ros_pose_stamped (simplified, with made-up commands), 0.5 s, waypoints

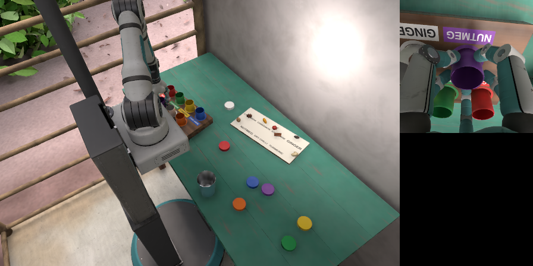R 253 439 75, 0 0 -100, 63 78 0, 47, tips 0 -28 147, 29 -9 146, 19 27 147, -20 27 147, -29 -9 147. Base. Camera -66 -694 1123, 28 59 -76, 86 -51 -9
pose: {position: {x: 0.2533, y: 0.4394, z: 0.0745}, orientation: {x: 0.335, y: 0.942, z: 0.000, w: 0.002}}
gripper: {position: 0.0470}
thumb: {thumb_x: 0.0000, thumb_y: -0.0285, thumb_z: 0.1471}
index: {index_x: 0.0294, index_y: -0.0091, index_z: 0.1463}
middle: {middle_x: 0.0191, middle_y: 0.0270, middle_z: 0.1467}
ring: {ring_x: -0.0196, ring_y: 0.0265, ring_z: 0.1466}
little: {little_x: -0.0291, little_y: -0.0092, little_z: 0.1469}
base: {forward: 0.0000, left: 0.0000, turn_left: 0.000}

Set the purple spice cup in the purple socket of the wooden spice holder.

pose: {position: {x: 0.2532, y: 0.4392, z: 0.0747}, orientation: {x: 0.335, y: 0.942, z: -0.002, w: 0.001}}
gripper: {position: 0.0669}
thumb: {thumb_x: 0.0000, thumb_y: -0.0405, thumb_z: 0.1462}
index: {index_x: 0.0396, index_y: -0.0124, index_z: 0.1463}
middle: {middle_x: 0.0250, middle_y: 0.0346, middle_z: 0.1466}
ring: {ring_x: -0.0258, ring_y: 0.0353, ring_z: 0.1461}
little: {little_x: -0.0387, little_y: -0.0125, little_z: 0.1464}
base: {forward: 0.0006, left: -0.0007, turn_left: 0.000}
